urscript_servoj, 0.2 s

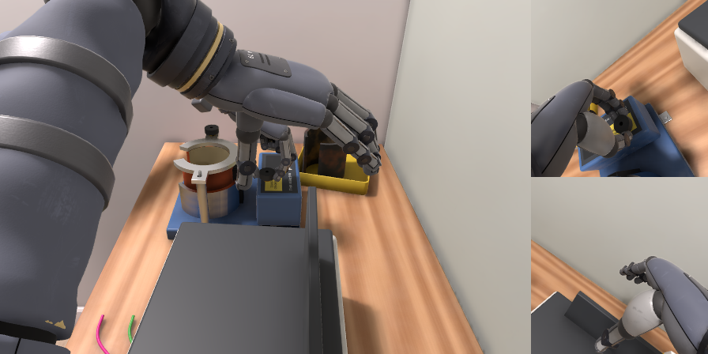R joints 92 25 -62 106 -127 95 -112, 568 -32 315, 22 14 -97, 97 5 22, 96, tips 15 -12 123, 21 106 124, 4 106 125, -13 107 122, -28 104 102. L joints 95 62 -93 114 64 -66 53, 550 248 134, 0 0 -100, -100 9 0, 21, tips 15 -29 124, 24 -65 125, 6 -65 125, -10 -41 61, -21 -40 55. Torso joints 614. Base. Camera 515 -369 517, 5 84 -54, 100 -5 0
servoj([1.6065, 0.4386, -1.0824, 1.8466, -2.2224, 1.6623, -1.9566]) # right
rq_move(0) # right
set_thumb([0.015, -0.012, 0.123]) # right
set_index([0.021, 0.106, 0.124]) # right
set_middle([0.004, 0.106, 0.125]) # right
set_ring([-0.013, 0.107, 0.122]) # right
set_little([-0.028, 0.104, 0.102]) # right
servoj([1.6559, 1.0811, -1.6256, 1.9980, 1.1095, -1.1481, 0.9323]) # left
rq_move(199) # left
set_thumb([0.015, -0.029, 0.124]) # left
set_index([0.024, -0.065, 0.125]) # left
set_middle([0.006, -0.065, 0.125]) # left
set_ring([-0.010, -0.041, 0.061]) # left
set_little([-0.021, -0.040, 0.055]) # left
set_torso([0.614])
set_base([0.000, 0.000, 0.0000])

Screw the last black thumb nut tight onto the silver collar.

servoj([1.6070, 0.4386, -1.0823, 1.8478, -2.2223, 1.6632, -1.9558]) # right
servoj([1.7134, 1.1008, -1.5807, 2.0428, 1.1788, -1.2271, 0.9228]) # left
rq_move(238) # left
set_thumb([0.016, -0.044, 0.120]) # left
set_index([0.023, -0.058, 0.123]) # left
set_middle([0.005, -0.057, 0.122]) # left
set_ring([-0.010, -0.042, 0.058]) # left
set_little([-0.021, -0.040, 0.053]) # left
set_base([0.000, 0.000, 0.0002])
